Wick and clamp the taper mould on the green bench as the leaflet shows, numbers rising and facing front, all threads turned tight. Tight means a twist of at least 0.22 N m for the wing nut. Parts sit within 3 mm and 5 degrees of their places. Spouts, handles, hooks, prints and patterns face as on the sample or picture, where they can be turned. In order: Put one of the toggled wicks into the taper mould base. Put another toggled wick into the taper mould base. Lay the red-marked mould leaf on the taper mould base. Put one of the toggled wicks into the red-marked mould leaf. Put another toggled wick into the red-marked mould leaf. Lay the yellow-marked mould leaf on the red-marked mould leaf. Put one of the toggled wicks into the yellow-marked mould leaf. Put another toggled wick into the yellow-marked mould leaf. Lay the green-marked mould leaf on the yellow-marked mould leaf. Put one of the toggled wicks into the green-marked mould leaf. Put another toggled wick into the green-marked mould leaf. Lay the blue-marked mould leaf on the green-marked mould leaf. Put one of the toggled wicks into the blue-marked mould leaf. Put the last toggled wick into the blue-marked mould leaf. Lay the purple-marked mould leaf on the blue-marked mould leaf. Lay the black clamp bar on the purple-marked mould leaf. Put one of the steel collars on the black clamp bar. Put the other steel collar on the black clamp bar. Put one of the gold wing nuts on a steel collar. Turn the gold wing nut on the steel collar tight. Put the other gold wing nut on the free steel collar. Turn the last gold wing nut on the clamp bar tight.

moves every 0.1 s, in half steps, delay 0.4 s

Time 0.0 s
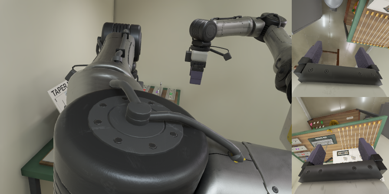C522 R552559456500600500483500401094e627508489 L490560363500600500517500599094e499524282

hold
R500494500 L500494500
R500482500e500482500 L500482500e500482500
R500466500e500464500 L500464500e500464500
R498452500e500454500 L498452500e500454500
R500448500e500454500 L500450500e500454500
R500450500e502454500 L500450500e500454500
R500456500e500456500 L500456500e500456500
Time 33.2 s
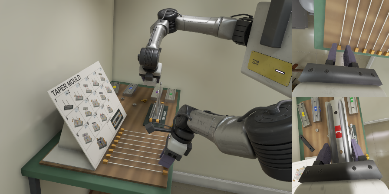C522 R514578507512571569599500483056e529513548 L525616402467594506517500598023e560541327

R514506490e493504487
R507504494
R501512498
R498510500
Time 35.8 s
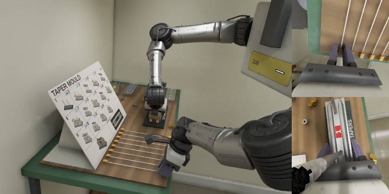C522 R523616500512571570599500484056e522531530 L525626402466594506516500599013e562547329

hold
hold
hold
R500496498 L500496502500502500500
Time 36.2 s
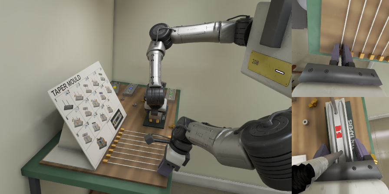C522 R522616500512570570599500483072e522531530 L525626402466594506516500599011e562547328

R496478484 L501474504500506500500
R490454467 L502452508500512500500
R474430451 L502452518498530500500e483456498
R458412446 L505468530498550499500
R441406453 L506480540500558498500
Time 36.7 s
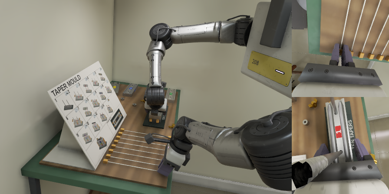C522 R523616499512570571599500483072e522531530 L525625402466594506517500598011e562547328

R429414472 L507486539502560500500
R420444519500496500500e500454508 L509488537502560500500e478462518
R419476567500494500500e511468536 L509486537500560500500
R425502598500492500500e517482553 L507486539500558500500
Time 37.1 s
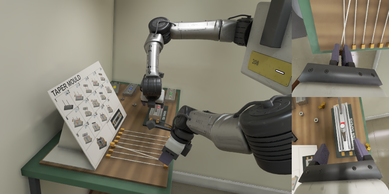C522 R516600489512570570599500484072e519524526 L526616407469594514543501590011e559539328

R433516607500492500500 L509486539500558500500
R440524609500492500500 L511486536500560500500
R442528611500492500500 L509486539500560500500
R445532614500492502500 L507486554500560498500
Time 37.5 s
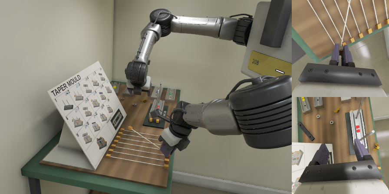C522 R499590496510570570599500486072e519515527 L528614415478594526578500563011e554532332

R448534616500492502500e526526547 L505486573500556500500
R450536615500492500500e527528543 L503490596500546500500
R452536615500492500500e528538540 L499496615500532500500
R452538615500492502500 L496498627500522500500
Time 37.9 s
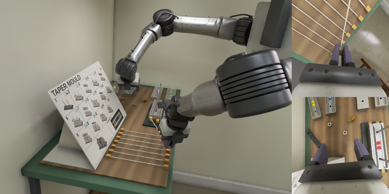C522 R486595519507570571600499492072e524515538 L530611424491594533597500524011e548523340

R454540614500492502500 L494500629500514500500e481522616
R455538612500492502500 L494498627500510500500e489524616
R455538610500492500500 L493500623500510502500e498526610
R459534601500492500500 L488500610500508502500e505526596
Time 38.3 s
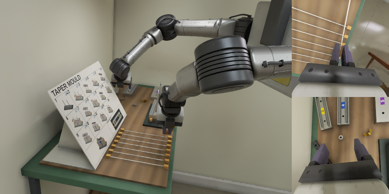C522 R475602543503570571600499497072e529521547 L530609445502594534600500494011e541521358

R464530583500492502500 L483500593500506500500e510526582
R474524562 L477500565e510520559
R481516542 L477500541
R490510519500498500500 L486500518
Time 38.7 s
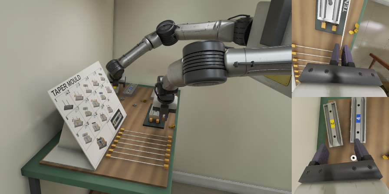C522 R466609567500570571600499501072e531528548 L528609472505594534599500486011e538526383

R497504505 L495500503
L500500498500502502500
hold
L500500500500500500500
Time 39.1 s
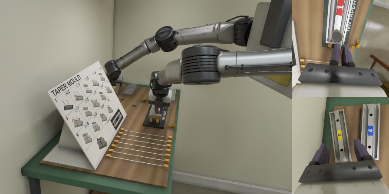C522 R460613579497570571600500504072e530535545 L524609485506594533599500484011e540531397

hold
hold
L502514500
L502528500e506528501
L502532500e508538500
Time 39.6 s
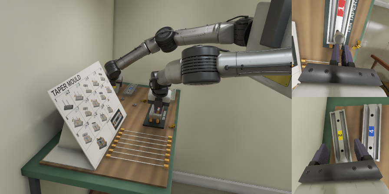C522 R460614579497570571600500505072e530536545 L524609485505594533599500483011e540531397

L502526500500500500512e508532498
Le504516499
L500504500
hold
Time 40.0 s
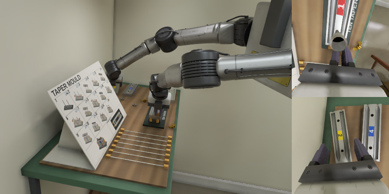C522 R460614579497570571600500505072e530536544 L524613485506594533599500483011e541534398

L500500500
hold
L500496500500498500500
L501476496500496500500
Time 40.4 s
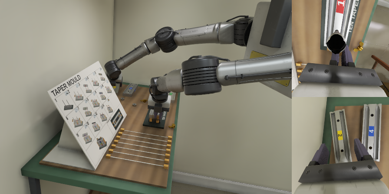C522 R460614579497570571600500505072e530536544 L524615485506594534599500483013e542538397

L505460486500488500500
L512472466500472500500
L522498445500454500500
L528514438502446500500
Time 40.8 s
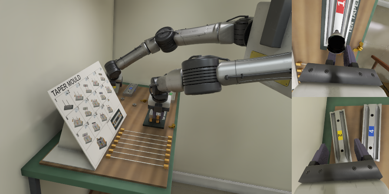C522 R460614579497570571600500505072e530536544 L524615485505594534599500484023e542538397

L528518438502444500500
L523518443500442498500e499500455
L519514452500442498500
L513512462500444500500
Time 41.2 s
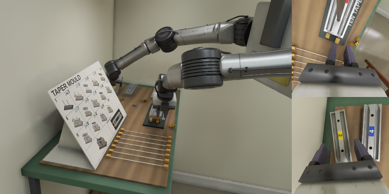C522 R460614579497570571600500505072e530536544 L528611476497594534600501509023e539532390

L511510469500444500500
L508508473500444500500
L507506478500442500500e508528490
L504504483500442500500e506524501
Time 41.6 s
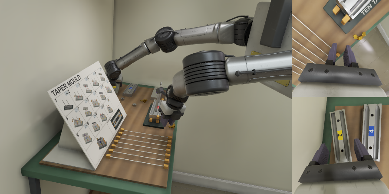C522 R460614579497570571600500505072e530536544 L532614465483594530588500548023e539532380

L503504487500444498500
L502504491500446498500
L501502494500450500500
L501500496500460500500
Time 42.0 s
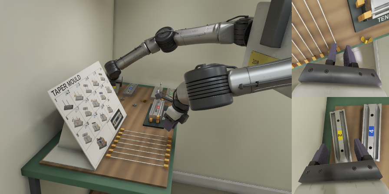C522 R460614579497570571600500505072e530536544 L534615459472594521560500580023e541539375

L500500498500472500500
L500500500498484500500
L500500500
hold
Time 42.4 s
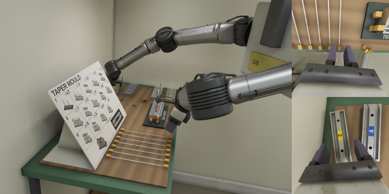C522 R460614579497570571600500505072e530536544 L534616458467594509526500597023e543545376

hold
hold
L500522500e503506503
L502544500502502500500e508520506
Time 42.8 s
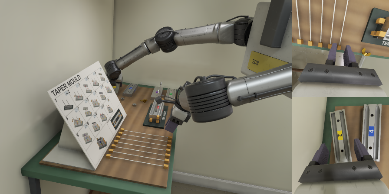C522 R460614579497570571600500505072e530536544 L534616457466594505516501599023e543547378

L502550500
L504540499500502500484
L502522500
L500508500500500500500
hold
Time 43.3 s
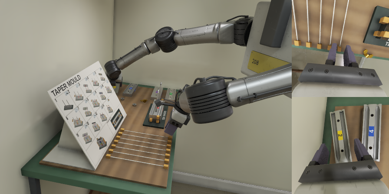C522 R460614579497570571600500505072e530536544 L534620457466594506517500599023e544548378

hold
L500500500
L500496500
L499474502500504500500
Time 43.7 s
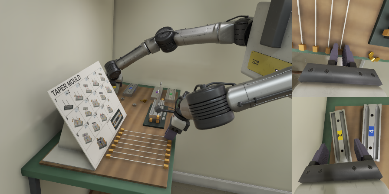C522 R460614579497570571600500505072e530536544 L535626457466594506517500598012e545552379

L496454507500510500500
L486452520500526500500e483456504
L477460534500544500500e482452512
L473470542500554500500e485456516
